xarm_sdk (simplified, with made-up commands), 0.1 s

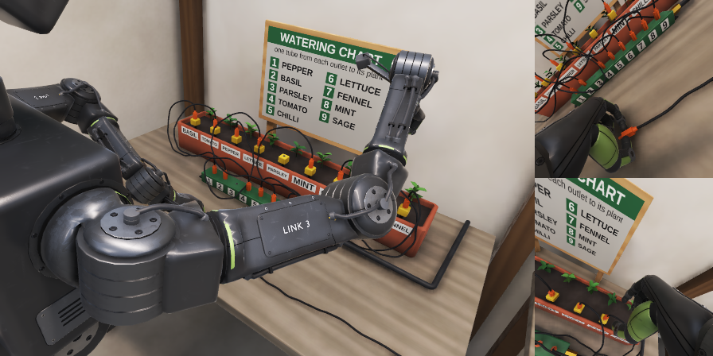R 689 -276 292, 0 16 -99, 100 -7 -2, 23, tips 15 21 124, 15 73 125, 7 43 74, -10 40 66, -21 39 60. L 391 70 0, 0 0 -100, -100 5 0, 5, tips 18 -28 107, 21 -51 108, 7 -45 62, -10 -42 56, -22 -41 51. Base. Camera -101 -469 664, 70 45 -56, 58 -81 8
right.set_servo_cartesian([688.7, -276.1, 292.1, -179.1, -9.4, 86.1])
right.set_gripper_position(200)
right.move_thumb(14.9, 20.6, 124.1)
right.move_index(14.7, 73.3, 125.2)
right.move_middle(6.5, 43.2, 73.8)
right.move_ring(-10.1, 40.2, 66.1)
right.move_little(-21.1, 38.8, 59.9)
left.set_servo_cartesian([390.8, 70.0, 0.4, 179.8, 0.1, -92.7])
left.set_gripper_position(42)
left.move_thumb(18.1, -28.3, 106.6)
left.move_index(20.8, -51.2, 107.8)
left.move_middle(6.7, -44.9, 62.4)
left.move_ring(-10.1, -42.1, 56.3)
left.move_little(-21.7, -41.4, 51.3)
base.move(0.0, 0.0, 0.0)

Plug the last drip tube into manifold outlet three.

right.set_servo_cartesian([666.6, -252.4, 287.8, -184.0, -12.8, 93.5])
right.set_gripper_position(198)
right.move_thumb(14.8, 20.3, 124.3)
right.move_index(14.7, 73.2, 125.2)
right.move_middle(6.5, 43.4, 74.3)
right.move_ring(-10.2, 40.0, 65.5)
right.move_little(-21.4, 39.1, 59.6)
left.set_servo_cartesian([392.8, 67.8, 21.5, 179.1, -2.7, -95.1])
left.set_gripper_position(0)
left.move_thumb(19.2, -31.0, 104.6)
left.move_index(20.3, -43.3, 102.5)
left.move_middle(6.7, -44.9, 62.3)
left.move_ring(-10.5, -41.8, 56.7)
left.move_little(-21.4, -41.4, 51.2)
base.move(-0.1, 0.0, 0.0)
